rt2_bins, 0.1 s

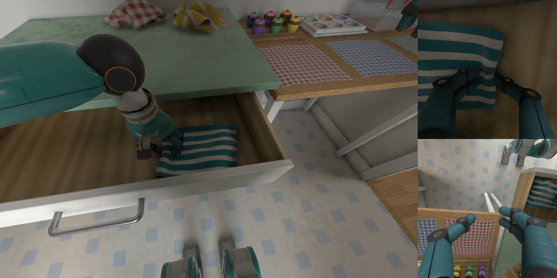R 383 -373 953, 0 9 -100, -17 98 8, 40, tips 0 -29 145, 12 28 147, -12 28 147. L 376 79 691, 1 -3 -100, 10 99 -3, 25, tips 0 21 146, 12 -21 146, -12 -21 147. Base. Head -9 57. Camera 177 -11 1030, 54 -8 -84, -15 -99 0

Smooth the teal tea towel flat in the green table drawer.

0 128 128 128 128 128 128 173 128 128 128 128 128 128 128 128 128 128 128 128 128 128 128 243 128 127 128 128 129 128 128 128 128 128 128 128 128 128
